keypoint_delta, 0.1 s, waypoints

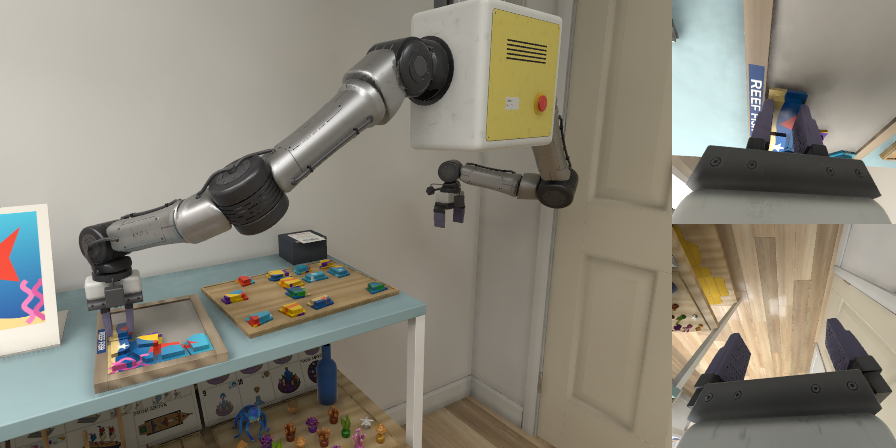R 381 347 1493, 0 100 0, 77 0 64, 94. L -436 387 813, 0 100 0, 90 0 44, 26. Base. Camera 1287, 0 23 97, 100 2 0

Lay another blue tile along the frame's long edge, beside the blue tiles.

R500499500 L498507495496499500505499503 B500500500
